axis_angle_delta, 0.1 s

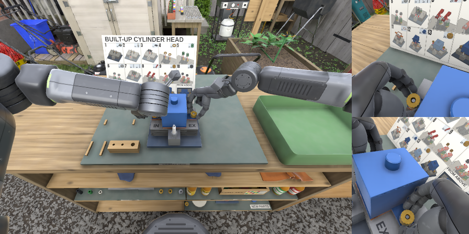R 463 -73 97, -21 26 -94, 79 62 -1, 26, tips 14 26 125, 24 67 125, 6 67 125, -10 40 66, -21 39 59. L 460 83 96, 27 -21 -94, -61 -79 0, 26, tips 15 -26 125, 23 -67 125, 6 -68 126, -10 -40 66, -21 -39 59. Base. Head 0 45. Camera 72 -2 496, 68 0 -73, 0 -100 0

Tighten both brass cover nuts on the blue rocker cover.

right position: 0.0 0.1 -0.1; rotation: 0.14 -0.08 -0.99 1.0; gripper: 0.6; thumb: 0.1 0.6 0.0; index: 0.0 -0.5 0.0; middle: 0.0 -0.5 0.0; ring: 0.0 0.0 -0.1; little: 0.0 0.0 0.0
left position: 0.0 0.0 0.0; rotation: 0.08 0.32 -0.94 1.1; gripper: 1.6; thumb: 0.0 -0.6 0.0; index: 0.0 0.3 0.1; middle: 0.0 0.6 0.0; ring: 0.0 0.0 0.0; little: 0.0 0.1 0.0
base: 0.0 0.0 0.0
